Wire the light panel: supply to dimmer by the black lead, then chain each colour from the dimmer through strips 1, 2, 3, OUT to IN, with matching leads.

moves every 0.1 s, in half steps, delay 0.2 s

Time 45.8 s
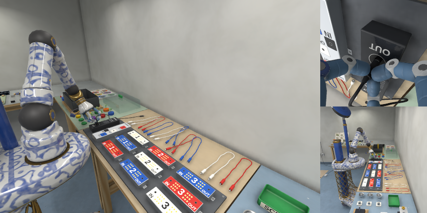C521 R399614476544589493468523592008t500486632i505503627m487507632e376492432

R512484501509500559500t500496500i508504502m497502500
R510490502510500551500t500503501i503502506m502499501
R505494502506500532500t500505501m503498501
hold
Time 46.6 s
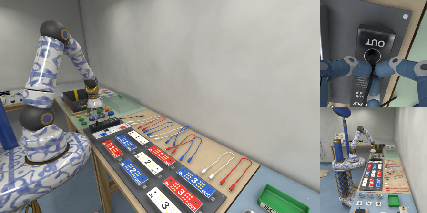C521 R400611476500600499462500593005t500490633i508505633m490506633e395487422

Rt500500499i499499499m504497500
Rt500500499m505497499
Rt500502499i498498498m502499499
Rt500506497i493496495m505497495
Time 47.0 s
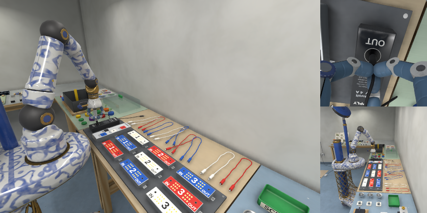C521 R400610476500600499462500593002t500490633i507504634m493504634e395487422

hold
Ri493496495
hold
hold
R500506500
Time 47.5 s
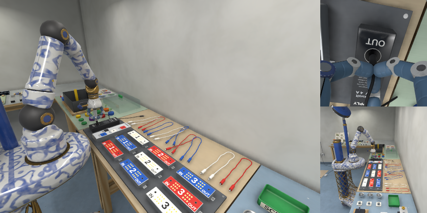C521 R400610476500600499462500593001t500492633i507504634m493505633e395487422

R500512500
R499518498
R498524501t500505497i492495495m506496496
R498528501t500506497i492495495m507495496
R500530500i491494494m508495495
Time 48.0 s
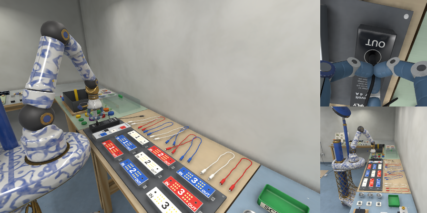C521 R400612476500600500462500593001t500492632i507505633m492505632e395487424

R500530500t500508496i490494494m509495495
R501530502t500509496i489494494m510494494
R499530503i489493493m511494494
hold
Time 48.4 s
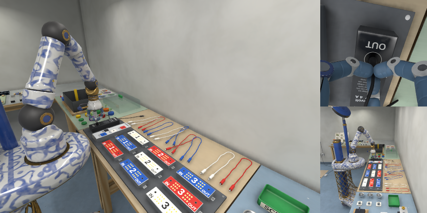C521 R400613475500600500462500592003t500490631i507505631m491505631e395488424

Rt500510496i487492493m512493493
hold
Rt500511495i487492492m513493492
R501524502t500506497i492495495m508495495
R501520502t500497500i502501499m499501499
R501516502t500490501i509505501m492505501
R501512502t500489503i511506503m491506503
R500506500t500488505i512507505m489507505
